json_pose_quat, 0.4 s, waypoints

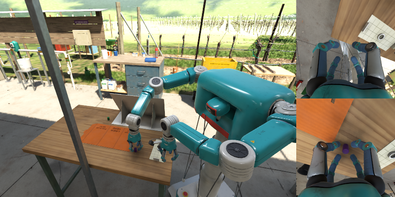R 559 -158 35, 0 1 -100, -65 76 1, 40, tips 0 -27 123, 26 0 123, 0 26 123, -26 0 123. L 434 42 124, 0 0 -100, 56 -83 0, 46, tips 0 30 123, 30 0 123, 0 -30 123, -30 0 123. Base. Camera 713 516 762, -30 -83 -48, -94 35 -1
{"right": {"position": [0.559, -0.158, 0.035], "rotation": [0.002, -0.345, 0.939, 0.004], "gripper": 0.040, "thumb": [0.000, -0.027, 0.123], "index": [0.026, 0.000, 0.123], "middle": [0.000, 0.026, 0.123], "ring": [-0.026, 0.000, 0.123]}, "left": {"position": [0.434, 0.042, 0.124], "rotation": [0.001, -0.956, -0.294, 0.001], "gripper": 0.046, "thumb": [0.000, 0.030, 0.123], "index": [0.030, 0.000, 0.123], "middle": [0.000, -0.030, 0.123], "ring": [-0.030, 0.000, 0.123]}, "base": [0.000, 0.000, 0.000]}

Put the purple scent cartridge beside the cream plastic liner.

{"right": {"position": [0.558, -0.158, 0.027], "gripper": 0.038, "thumb": [0.000, -0.024, 0.123], "index": [0.024, 0.000, 0.123], "middle": [0.000, 0.024, 0.123], "ring": [-0.024, 0.000, 0.123]}, "left": {"index": [0.030, 0.000, 0.124], "middle": [0.000, -0.030, 0.124], "ring": [-0.030, 0.000, 0.124]}}
